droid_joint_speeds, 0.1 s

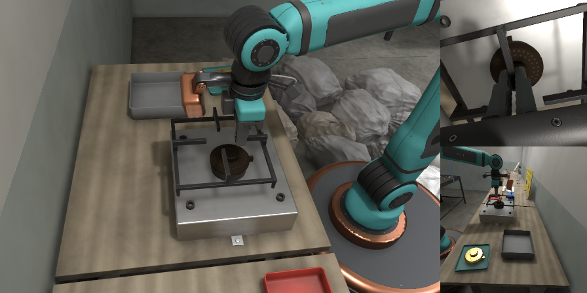R joints -21 -5 103 0 83 10, 565 199 163, -1 0 -100, -19 98 0, 7. Camera 616 717 666, -1 -70 -72, -100 -5 7

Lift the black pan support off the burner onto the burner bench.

[0.06, 0.36, -0.43, 0.00, 0.06, -0.06, 1.00]
